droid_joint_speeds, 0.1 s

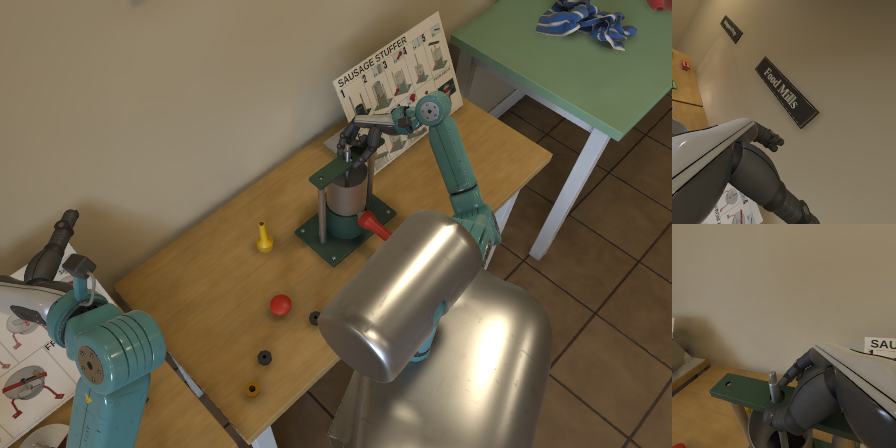R joints -1 39 59 109 81 -92 23, 373 -495 1030, 28 66 -70, 92 -39 0, 21, tips 15 22 124, 16 70 126, 6 45 63. L joints 100 21 -25 106 36 -101 123, 541 131 1467, 64 -76 -11, -75 -65 14, 96, tips 15 12 123, 21 -106 124, 4 -106 125. Torso joints 302. Base. Camera 44 336 2048, 23 -52 -82, -92 -40 0

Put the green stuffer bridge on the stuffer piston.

[-0.02, -0.05, -0.02, -0.02, -0.03, 0.04, -0.07, 0.94, 0.000, 0.000, 0.000, 0.000, 0.000, 0.000, 0.000, 0.000, 0.000, 0.00, 0.00, 0.00, 0.00, 0.00, 0.00, 0.00, 0.00, 0.000, 0.000, 0.000, 0.000, 0.000, 0.000, 0.000, 0.000, 0.000, 0.000, 0.000, 0.000, 0.00]
